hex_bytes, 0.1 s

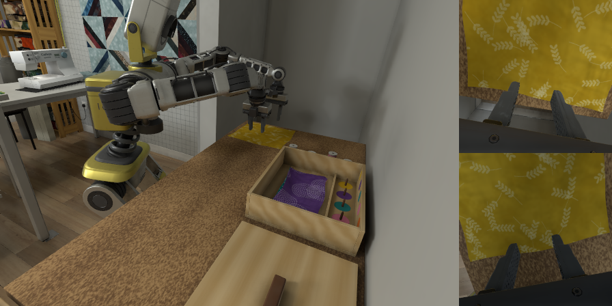R 137 377 1015, 10 98 18, 88 0 -48, 45. L 236 377 1184, 0 100 0, -88 0 48, 44. Base. Camera 1241, 2 44 90, 100 -5 0

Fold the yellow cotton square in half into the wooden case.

8008008008008008009778008008008008008009A1800800800
